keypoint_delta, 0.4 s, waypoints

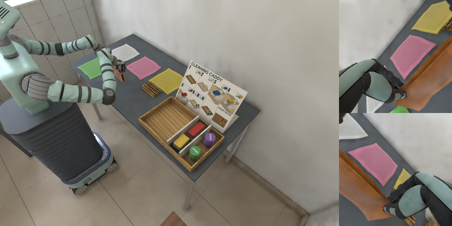R -332 896 1092, 0 100 0, 75 1 66, 2, tips 14 23 105, 18 39 104, 3 38 105. L -447 895 1223, 0 100 0, -75 0 -66, 2, tips 12 -27 105, 18 -42 105, 3 -41 106. Base. Camera 1858, 0 78 62, 100 0 0

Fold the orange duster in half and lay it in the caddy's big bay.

R526484525505501504498501498t503532487i497482489m501491494 L526485525504500504497500498t505467484i498521489m501512493 B500500500
